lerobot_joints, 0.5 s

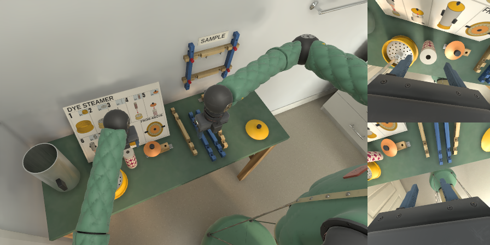R joints 68 27 -84 125 -109 98 -71, 529 44 312, 0 0 -100, -23 -97 0, 56. L joints 34 46 -43 106 55 -98 29, 713 310 181, 0 0 -100, -22 -97 0, 82. Torso joints 903. Base. Camera 279 400 1051, 39 -36 -85, -60 -80 6
{"right_j1.pos": 67.9, "right_j2.pos": 27.0, "right_j3.pos": -83.8, "right_j4.pos": 125.4, "right_j5.pos": -109.2, "right_j6.pos": 97.7, "right_j7.pos": -70.9, "right_grip.pos": 51, "left_j1.pos": 33.6, "left_j2.pos": 46.1, "left_j3.pos": -43.1, "left_j4.pos": 106.1, "left_j5.pos": 55.4, "left_j6.pos": -98.3, "left_j7.pos": 28.6, "left_grip.pos": 75, "t1.pos": 903.2, "forward.pos": 0.0, "left.pos": 0.0, "turn_left.pos": 0.0}

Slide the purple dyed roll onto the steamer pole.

{"right_j1.pos": 67.9, "right_j2.pos": 27.0, "right_j3.pos": -83.8, "right_j4.pos": 125.4, "right_j5.pos": -109.2, "right_j6.pos": 97.7, "right_j7.pos": -70.9, "right_grip.pos": 51, "left_j1.pos": 31.6, "left_j2.pos": 45.1, "left_j3.pos": -44.6, "left_j4.pos": 103.1, "left_j5.pos": 52.9, "left_j6.pos": -94.7, "left_j7.pos": 26.7, "left_grip.pos": 75, "t1.pos": 903.2, "forward.pos": 0.0, "left.pos": 0.0, "turn_left.pos": 0.0}
